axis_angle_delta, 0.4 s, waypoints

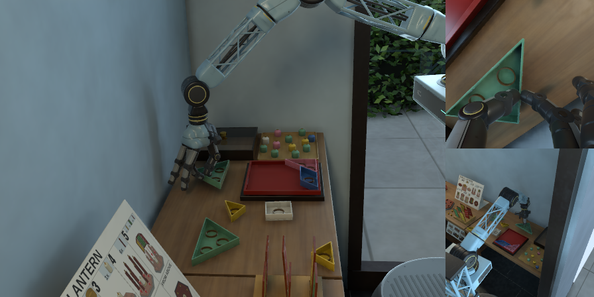R 876 -9 853, -1 -1 -100, 80 60 -2, 0, tips 0 -11 175, 30 95 176, 0 9 177, -30 104 173. Base. Camera 762 1536 1551, 3 -93 -37, -100 0 -6

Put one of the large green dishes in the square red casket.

position: -3.3 0.8 4.1; rotation: -0.04 0.05 -1.00 14.6; thumb: 0.0 1.9 -0.9; index: 0.0 0.0 0.0; middle: 0.0 -2.9 -1.6; ring: 0.0 0.3 -0.2
base: 0.0 0.0 0.0
